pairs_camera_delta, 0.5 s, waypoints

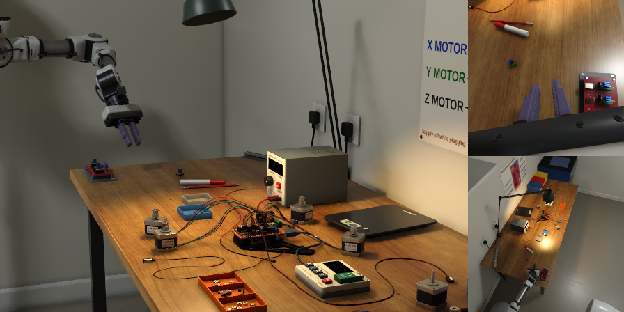R -303 -44 2308, 39 84 -38, -81 12 -57, 20. Base. Camera 548, 0 -98 -21

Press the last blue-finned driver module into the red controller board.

position x=+102 y=+23 z=-4 rotation rx=+0.8 ry=-13.2 rz=-1.8 | base forward=+0 left=+0 turn_left=+0.0
